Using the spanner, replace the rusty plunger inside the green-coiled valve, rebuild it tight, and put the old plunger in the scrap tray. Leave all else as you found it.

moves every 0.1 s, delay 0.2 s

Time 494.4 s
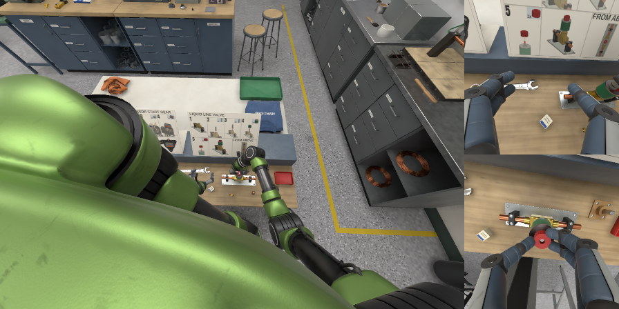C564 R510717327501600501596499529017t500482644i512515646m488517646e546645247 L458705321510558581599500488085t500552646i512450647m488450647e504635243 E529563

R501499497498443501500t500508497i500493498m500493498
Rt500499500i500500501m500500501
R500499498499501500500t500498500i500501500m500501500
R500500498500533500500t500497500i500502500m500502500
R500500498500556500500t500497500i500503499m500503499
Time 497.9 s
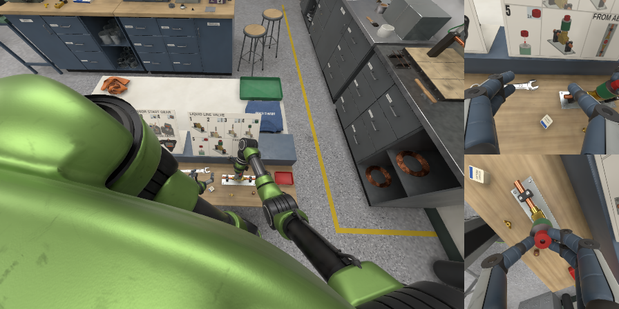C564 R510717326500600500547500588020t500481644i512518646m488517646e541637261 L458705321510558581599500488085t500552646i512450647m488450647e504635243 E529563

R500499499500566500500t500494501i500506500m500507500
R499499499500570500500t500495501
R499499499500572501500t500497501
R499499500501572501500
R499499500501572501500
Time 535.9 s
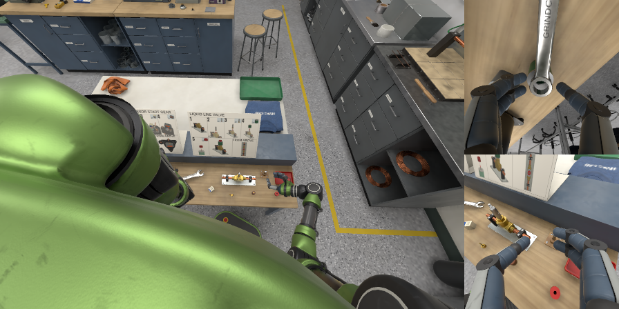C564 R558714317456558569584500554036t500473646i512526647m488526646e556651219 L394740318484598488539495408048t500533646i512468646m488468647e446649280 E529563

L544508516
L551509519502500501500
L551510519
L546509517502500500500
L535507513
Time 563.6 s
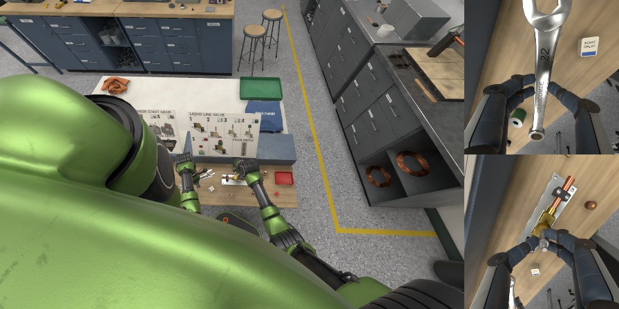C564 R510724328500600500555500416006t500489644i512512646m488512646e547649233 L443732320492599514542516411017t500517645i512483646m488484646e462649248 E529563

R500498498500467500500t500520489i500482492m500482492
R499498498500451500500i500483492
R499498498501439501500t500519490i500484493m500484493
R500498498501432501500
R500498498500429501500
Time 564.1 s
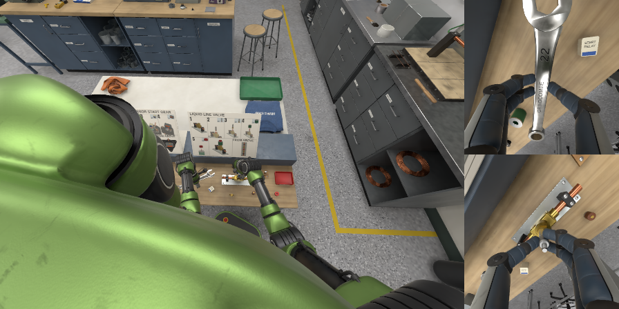C564 R510724327501600499576499436004t500490643i512510645m488511645e547648236 L443732320492599514542516411017t500517645i512483646m488484646e462649248 E529563

R500498498500428501500t500518491i500486494m500485494
R501498498499428501500
R501498498499428501500
R501498499499427501500
R502498499499427501500t500517492m500486494
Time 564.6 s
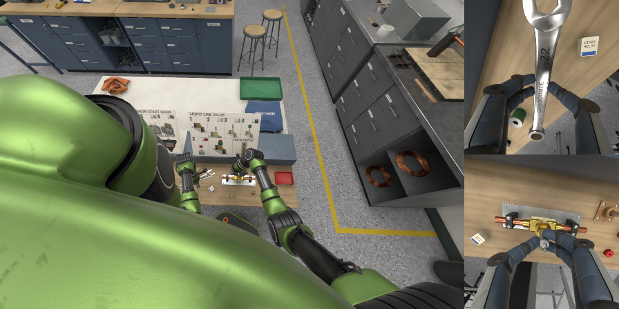C564 R510724327502600501596498529004t500490643i512510645m488511645e545643251 L443732320492599514542516411017t500517645i512483646m488484646e462649248 E529563

R502498499499427500500i500488495
R501498499499437500500t500510496i500493497m500492497
R501498500498459500500t500502499i500499499m500499499
R500498500499489500500t500499500i500501500m500501500
R499499500500523499500t500498500i500503500m500503500
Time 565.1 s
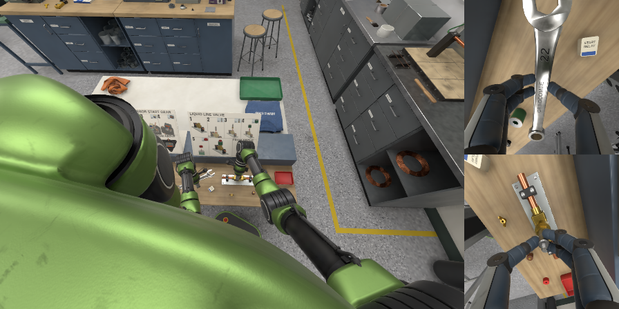C564 R510724326500600501525499597004t500489644i512510645m488511645e538633267 L443732320492599514542516411017t500517645i512483646m488484646e462649248 E529563

R499499500500549499500t500498499i500504500m500504500
R499499500500564500500t500496499i500507500m500506500
R500499499500569501500t500494501i500507501m500507501
R500499498500571501500t500493501m500505501
R500499498500571501500t500496502i500504501
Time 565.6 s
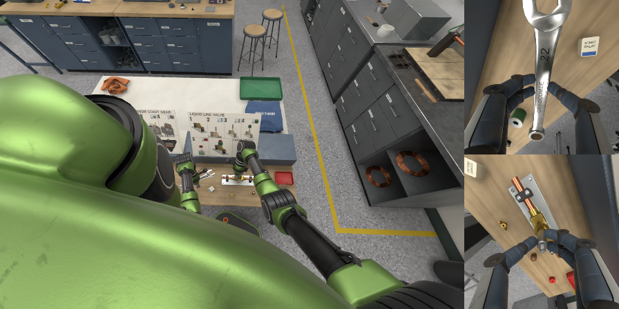C564 R510723327501600501552499585013t500484644i512514645m488515646e540635264 L443732320492599514542516411017t500517645i512483646m488484646e462649248 E529563

R500499499500572501500t500499501
R500499499501572501500
R500499499501572501500
R500499499501570501500t500505500i500496500m500495500
R501499500502566501500t500505500
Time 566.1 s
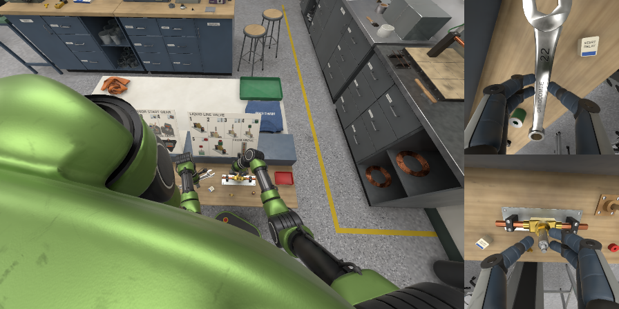C564 R510723327501600499600499499024t500479646i512520646m488519646e546645246 L443732320492599514542516411017t500517645i512483646m488484646e462649248 E529563

R501499500502560500500t500505500i500495500
R500499501502543500500t500505500i500495500m500495500
Rt500505500i500495500m500496500
Rt500502499i500499500m500499500
Rt500509496i500494497m500493497
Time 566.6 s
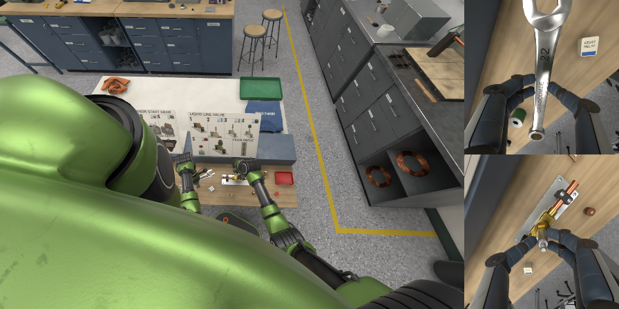C564 R510723328500600499561499421013t500485646i512515646m488514646e547648234 L443732320492599514542516411017t500517645i512483646m488484646e462649248 E529563

R500500499501501500500t500511494i500491496m500491496
Rt500512495i500490496m500489496
Rt500510496i500491497m500491497
Rt500511495i500490496m500490496
R500499498500491500500
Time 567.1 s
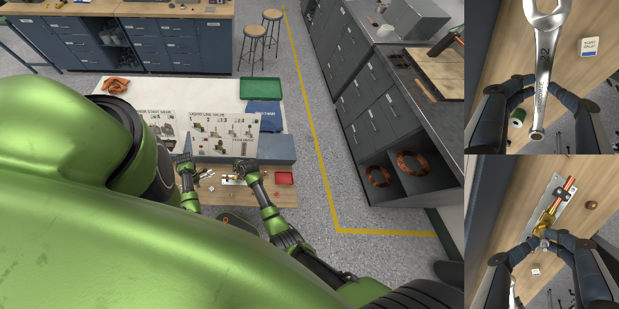C564 R510724328500600500555500416006t500490644i512513646m488512646e547649233 L443732320492599514542516411017t500517645i512483646m488484646e462649248 E529563

R500499498500474500500t500510495
R500499498500457500500
R500499498500444500500
R500499498500435500500t500513494i500490496m500490496
R500498498500430501500t500516492i500488495m500488495
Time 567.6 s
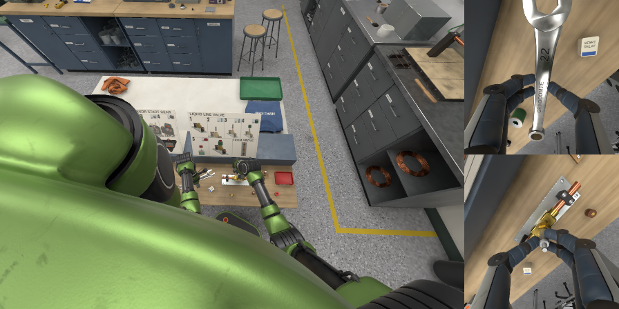C564 R510724327501600500572499431005t500489644i512512646m488511646e547648235 L443732320492599514542516411017t500517645i512483646m488484646e462649248 E529563

R500498498500428501500t500518491i500486494m500486494
R500498498500427502500
R501498498500428501500t500518491m500485494
R501498499499428501500
R502498499499428500500
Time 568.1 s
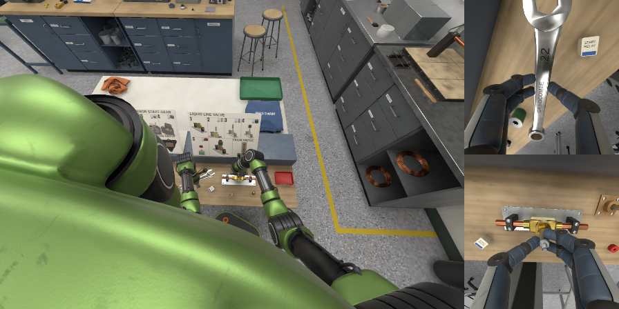C564 R510724327501600501598499521004t500490643i512511645m488511646e545644249 L443732320492599514542516411017t500517645i512483646m488484646e462649248 E529563

R502498499499427500500
R502498500499430500500t500514493i500491496m500489495
R501498500499449500500t500505498i500496499m500496499
R500498500499475499500t500499500i500501500m500501500
R500498500499511499500t500499500i500502500m500502500
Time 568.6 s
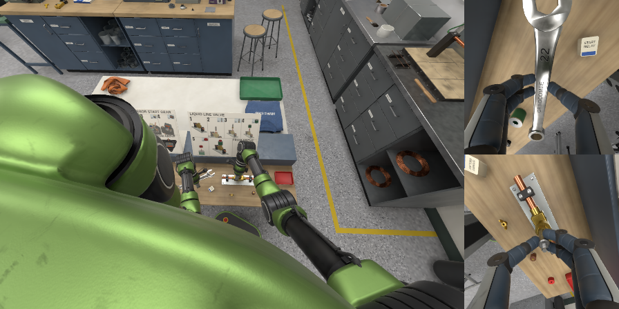C564 R510724326500600501532499595004t500489644i512510645m488510646e538634266 L443732320492599514542516411017t500517645i512483646m488484646e462649248 E529563

R499499500500540499500t500498500i500504500m500504500
R499499500500560500500t500497500i500505500m500504500
R499499500500568500500t500495500i500506500m500507500
R499499499500571501500t500493501i500505501
R500499499500571501500t500495501i500504501m500504501
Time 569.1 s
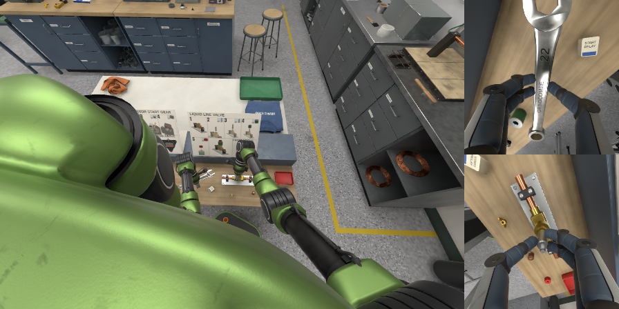C564 R510723326501600501545499589012t500485644i512514645m488514646e539634265 L443732320492599514542516411017t500517645i512483646m488484646e462649248 E529563

R500499498500571501500i500503501
R500499499501571501500
R500499499501572501500
R501499500501571501500t500503500i500497500m500496500
R501499500501568501500t500504500i500496500m500495500
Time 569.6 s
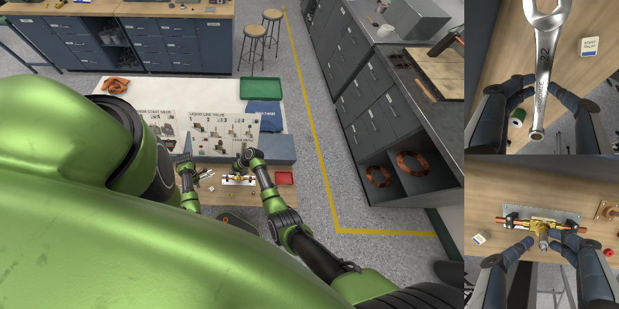C564 R510723327501600499600499508023t500479645i512519646m488520647e546644248 L443732320492599514542516411017t500517645i512483646m488484646e462649248 E529563

R501499500502564500500t500504500i500496500m500495500
R500499500502551500500t500504500i500496500m500495500
R499499500502531500500t500504500i500496500m500495500
R500499500502514500500t500504500i500496500
Rt500503499i500498499m500497499
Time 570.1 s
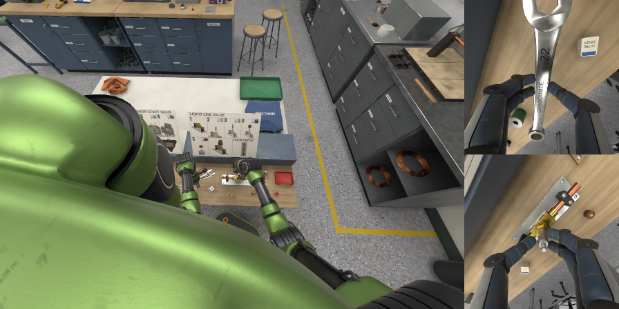C564 R510723327500600498565499424015t500483645i512515646m488515647e547648234 L443732320492599514542516411017t500517645i512483646m488484646e462649248 E529563

Rt500509496i500492497m500491496
Rt500516491i500487494m500485493
R500499500500497500500t500515492
R500499499500482500500t500516492i500487494m500486493
R500498499500464500500t500517491i500485493m500485493
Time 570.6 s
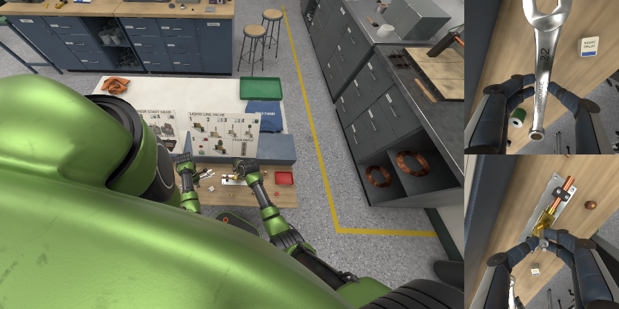C564 R510723328500600500555500416006t500489644i512512646m488511646e547649233 L443732320492599514542516411017t500517645i512483646m488484646e462649248 E529563

R500498498501448500500t500518490i500484493m500484492
R499498498501437500500t500520490i500483493m500483492
R499498498501431501500t500520489
R500498498500428502500
R500498498500428502500
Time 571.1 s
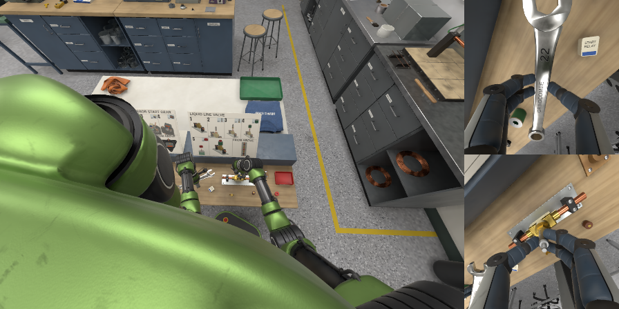C564 R510724327502600500588498453004t500489643i512511645m488510645e547648238 L443732320492599514542516411017t500517645i512483646m488484646e462649248 E529563

R501498499499427501500
R501498499499427501500
R501498499499427501500
R501498499499428501500
R501498499499428500500t500519490i500485493
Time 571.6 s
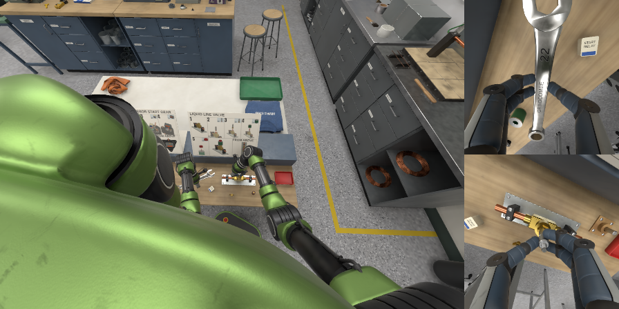C564 R510724327501600501585498552003t500489643i512510645m488510645e544641256 L443732320492599514542516411017t500517645i512483646m488484646e462649248 E529563

R501498499499440500500t500517492i500488495m500486494
Rt500507497i500496498m500496498
R499498500499496500500t500495501i500506501m500507501
R499498500499529500500t500490502i500510501m500511501
R498498500500553500500t500490502i500511501m500511501
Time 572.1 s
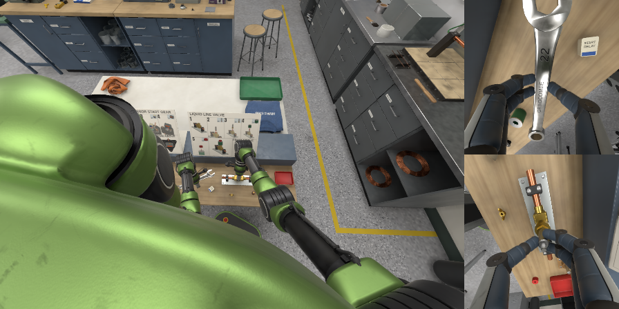C564 R511723326500600501513499599004t500489643i512510645m488509645e537632268 L443732320492599514542516411017t500517645i512483646m488484646e462649248 E529563

R499499499500565500500t500492502i500507501
R499499498500570501500t500497501i500502501m500502501 Lt500472485i500523490m500524490
R500499498500571501500t500501500
R500499498500571501500t500501500m500499500
R500499499500571501500
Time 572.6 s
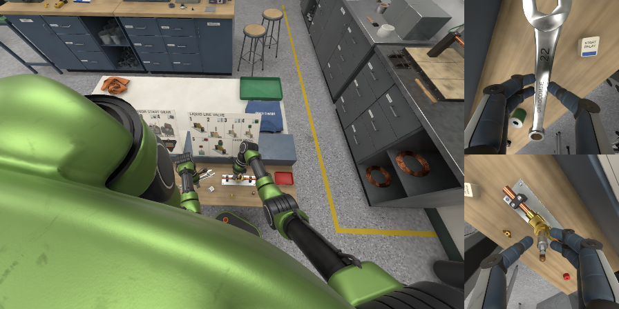C564 R510723327501600501571499570026t500478646i512521647m488521647e542638260 L443732320492599514542516411017t500517645i512483646m488484646e462649247 E529563

R500499500501572501500
R500499500501572501500
R500499500502570501500t500506500i500494500m500495500
R500499500502565501500
R500499500502557501500t500506500i500494500m500495500
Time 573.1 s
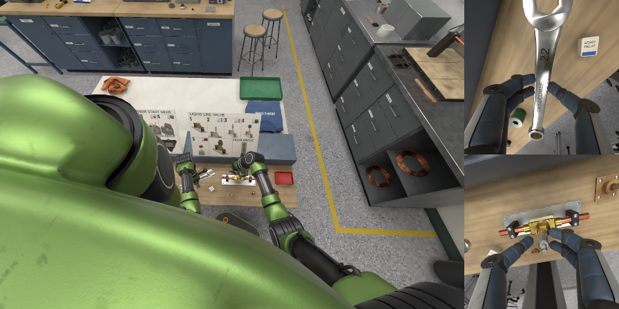C564 R510723327502600499597498475025t500478646i512520647m488520647e547646242 L443732320492599514542516411017t500517645i512483646m488483646e462649248 E529563

R500499500502539501500t500506500i500494500m500495500
Rt500502499i500498499m500499499
Rt500508496i500493497m500494497
Rt500513493i500489495m500489495
Rt500514494i500488495m500488496
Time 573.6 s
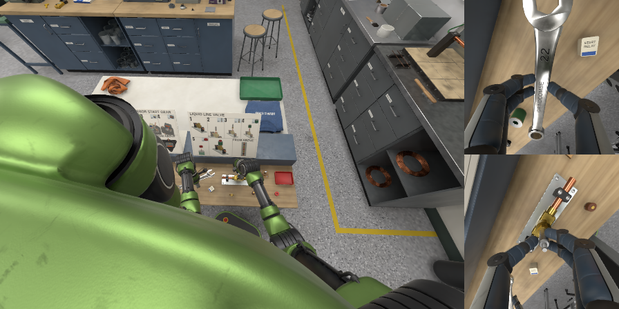C564 R510723328500600499556500417010t500487646i512513647m488514647e547649234 L443732320492599514542516411017t500517645i512483646m488483646e462649248 E529563

Rt500513494i500488495
R500498498500488499500t500513494i500487495m500489496
R500498498500470499500
R499498498500452500500i500488495m500490496
R499498498500440501500t500514494i500488495m500490496
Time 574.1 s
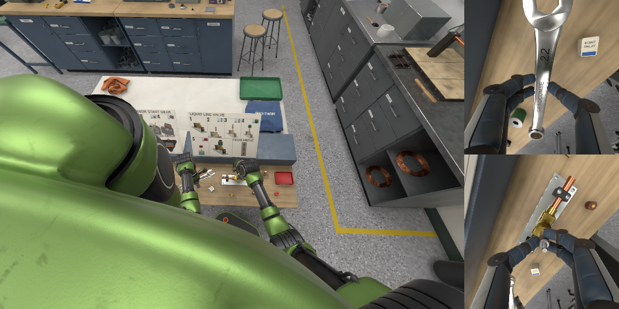C564 R510723328500600500557500418005t500490644i512512646m488512646e547649233 L443732320492599514542516411017t500517645i512483646m488483646e462649248 E529563

R500498498501432501500t500515493i500487494m500489495
R500498498501429502500t500517492i500485494m500487495
R500498498500428502500t500516492i500486494
R500498498499427501500m500488495
R501498498499427501500i500487494m500489495
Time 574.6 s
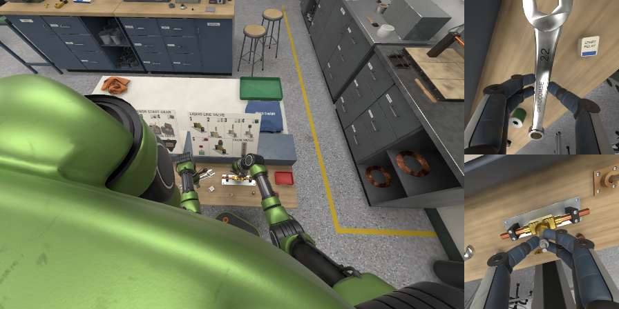C564 R510723327502600500599498486004t500489644i512511646m488511645e547646243 L443732320492599514542516411017t500517645i512483646m488483646e462649248 E529563

R501498499499427501500
R501498499499428500500t500515493
R501498499499428500500
R501498499499435500500t500515493i500489495m500490496
R501498500499456500500t500508496i500495497m500496498
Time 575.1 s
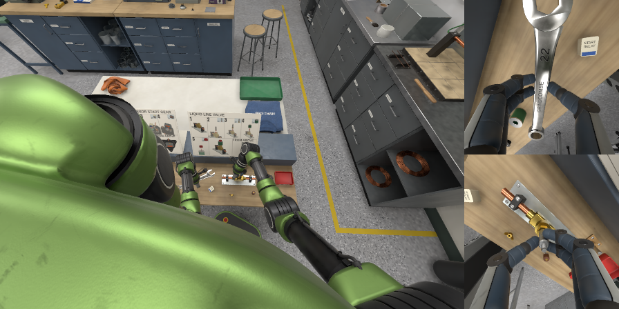C564 R510723326500600501562499578004t500489644i512510646m488510645e541637261 L443732320492599514542516411017t500517645i512483646m488483646e462649248 E529563

R500498500499485500500t500496500i500504500m500504500
R499498500500520500500t500490501i500509501m500509501
R499498500500547500500t500490502i500510502m500510502
R500499499500563500500t500491502i500508501
R500499498499569500500t500497501i500503501m500503501
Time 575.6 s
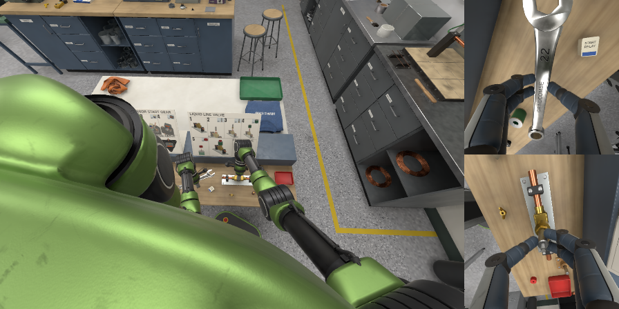C564 R510723326500600501518500598012t500485644i512513646m488514645e537632268 L443732320492599514542516411017t500517645i512483646m488483646e462649248 E529563

R500499498500571501500i500501500
R499499499500571501500t500501500
R499499499500572501500t500501500
R500499500500572501500
R500499499501572501500
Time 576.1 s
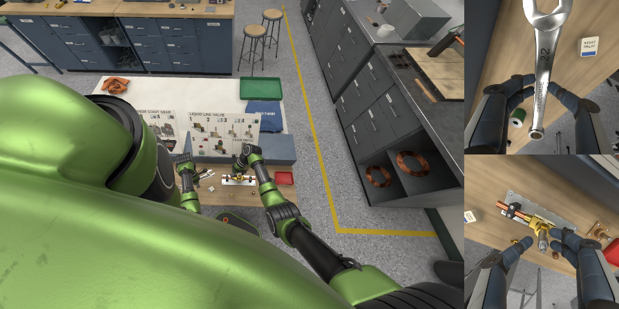C564 R510723327501600500591499542025t500478646i512520647m488520647e544641254 L443732320492599514542516411017t500517645i512483646m488483646e462649248 E529563

R501499499502570501500t500506500i500494500m500494500
R501499500502567501500
R501499500502562500500t500506500i500494500m500494500
R500499501502545500500t500506500i500494500m500494500
R499499501502525500500t500507497i500494498m500494498
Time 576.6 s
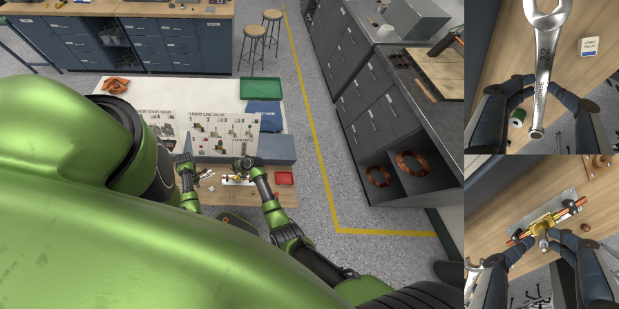C564 R510723327501600498583499444018t500482646i512517647m488517647e547648237 L443732320492599514542516411017t500517645i512483646m488483646e462649248 E529563

Rt500502500i500497500m500497500
Rt500503499i500497499m500496499
R500499499t500505498i500494498m500494498
Rt500510496i500491496m500490496
R500499499500493500500t500507497i500492497m500492497
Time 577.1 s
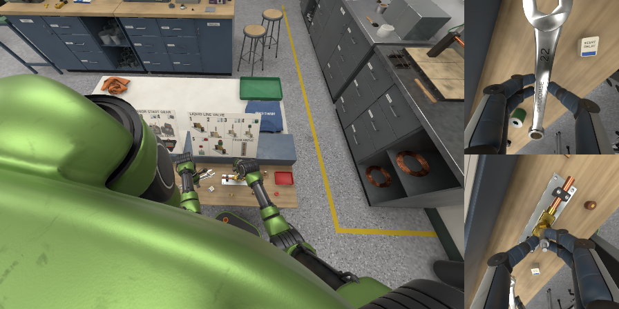C564 R510723328500600500555500416009t500488645i512513647m488513647e547649233 L443732320492599514542516411017t500517645i512483646m488483646e462649248 E529563

R500499498500475500500i500493497
R499499498500457500500
R499499498501443500500
R499499498501434501500i500494498
R499499498500430501500t500506498m500495498
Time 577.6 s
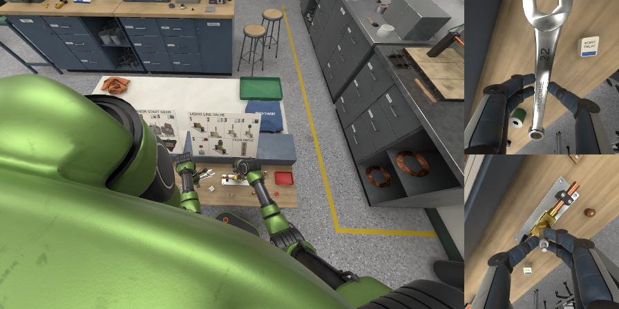C564 R510723327501600499572499431006t500488645i512511646m488511647e547648235 L443732320492599514542516411017t500517645i512483646m488483646e462649248 E529563

R500499498500428501500t500507497m500494497
R500498498499428501500
R500498498499428501500 Lt500473486m500525488
R501498498499428501500t500508497i500493498m500493498
R501498499499428500500t500509496i500492497m500492497
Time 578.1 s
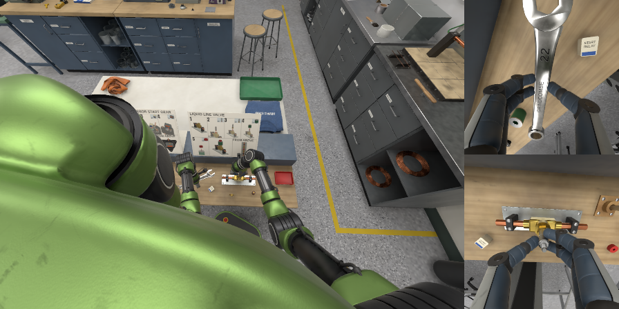C564 R510723327501600501598499521006t500488645i512511646m488511646e545644249 L443732320492599514542516411017t500517645i512483646m488483646e462649248 E529563

R502499498499428500500t500510496
R502499497499430499500t500508497i500494497m500494497
R502498497498449499500t500503499i500498499m500498499
R501498497498475499500t500499500i500501500m500501500
R501499498499511499500t500497500i500502500m500502500
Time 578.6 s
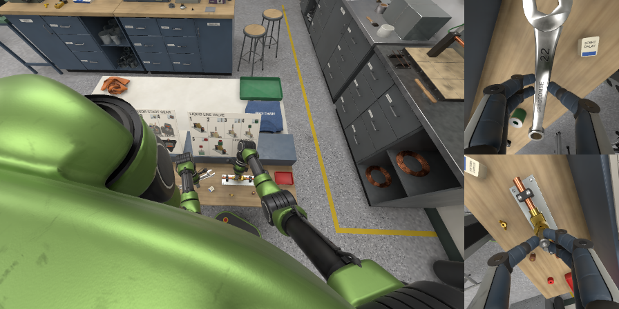C564 R510723327499600502532499595005t500489644i512511646m488511646e539634266 L443732320492599514542516411017t500517645i512483646m488483646e462649248 E529563

R500499499500541499500t500496500i500503500m500503500
R500499499500560499500t500496500i500504500m500504500
R500499499500568500500t500493500i500507500m500507500
R499499499500570501500t500495501m500505500
R499499499500571501500t500496501
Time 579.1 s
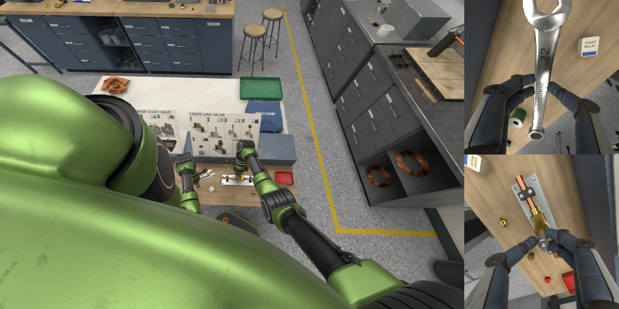C564 R510723326501600500545499589013t500485645i512514647m488515646e540635264 L443732320492599514542516411017t500517645i512483646m488483646e462649247 E529563

R499499499500571501500
R500499499501572501500
R501499499501572501500
R501499500502571501500t500504500i500497500m500497500
R501499500502568501500t500505500i500495500m500495500
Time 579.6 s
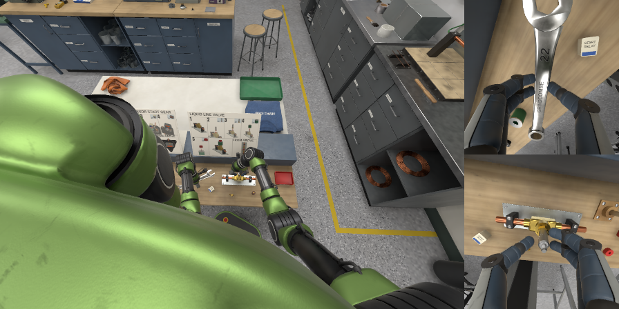C564 R510723327501600499600499508024t500479646i512520647m488520646e546644248 L443732320492599514542516411017t500517645i512483646m488483646e462649248 E529563

R500499500502564500500t500505500i500495500
R500499501502551500500t500505500i500495500m500495500
R499499501502531500500t500505500i500495500m500495500
Rt500501500i500499500m500499500
Rt500507497i500494498m500495498
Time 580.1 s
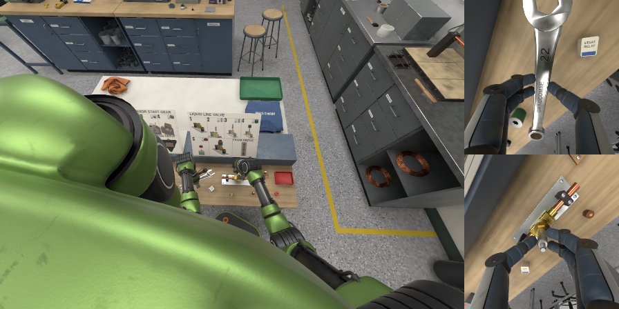C564 R510723327500600499565499424013t500485646i512515647m488515646e547648234 L443732320492599514542516411017t500517645i512483646m488483646e462649248 E529563

Rt500512494i500490496m500491496
Rt500514494i500489496m500489496
R500499499501497500500t500514494i500489496m500489496
R500499498500481500500t500512494
R500499498500463500500t500511495
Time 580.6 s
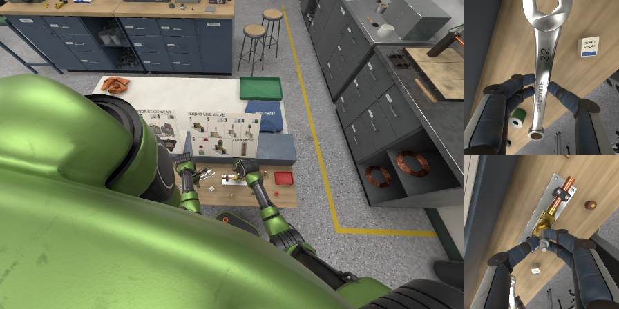C564 R510723328500600500555500416006t500489644i512512646m488512646e547649233 L443732320492599514542516411017t500517645i512483646m488483646e462649248 E529563

R500499498500447500500
R499499498500439501500m500491496
R499497499501450501500t500510496
R499496499501469502500
R499496499500487501500
